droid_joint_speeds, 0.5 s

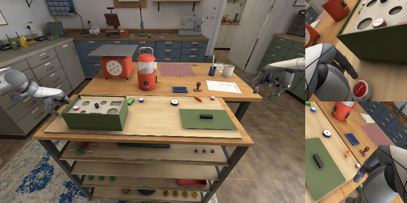R joints 83 101 -66 120 104 -57 13, 564 -392 1044, 0 0 -100, 88 48 0, 19, tips 15 26 134, 17 76 136, 7 47 80, -11 43 71. L joints 36 84 -28 99 104 -62 -26, 613 477 883, 0 0 -100, -71 71 0, 26, tips 14 -21 134, 16 -81 135, 7 -47 80, -11 -43 71. Torso joints 582. Base. Head 3 36. Camera 142 4 1302, 81 4 -59, 5 -100 0

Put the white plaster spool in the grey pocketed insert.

[0.00, 0.00, 0.00, 0.00, 0.00, 0.00, 0.00, 0.81, 0.000, 0.000, 0.000, 0.000, 0.000, 0.000, 0.000, 0.000, 0.000, 0.000, 0.000, 0.000, -0.02, -0.01, -0.01, 0.00, -0.01, 0.02, -0.01, 0.80, 0.002, -0.008, 0.000, 0.000, 0.008, 0.000, 0.000, 0.000, 0.000, 0.000, 0.000, 0.000, 0.000, 0.000, 0.000, 0.000, 0.00, 0.00]
